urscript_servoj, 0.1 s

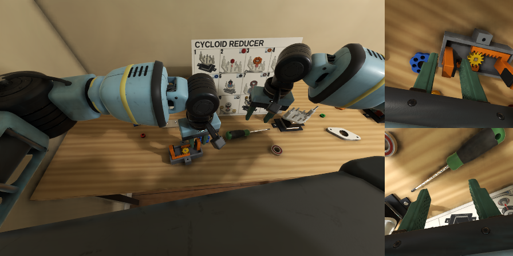R joints 109 61 -79 115 87 -94 73, 460 -302 90, 0 0 -100, 35 94 0, 56. L joints 118 4 -93 99 88 -87 102, 404 -64 71, -1 0 -100, -12 99 0, 32. Torso joints 376. Base. Camera 196 -11 467, 56 -9 -82, -16 -99 0
servoj([1.9077, 1.0709, -1.3844, 2.0106, 1.5127, -1.6365, 1.2825]) # right
rq_move(125) # right
servoj([2.0588, 0.0650, -1.6296, 1.7284, 1.5446, -1.5157, 1.7835]) # left
rq_move(180) # left
set_torso([0.376])
set_base([0.000, 0.000, 0.0000])

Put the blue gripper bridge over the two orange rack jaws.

servoj([2.0877, 0.0806, -1.5949, 1.7352, 1.5791, -1.5475, 1.7428]) # left
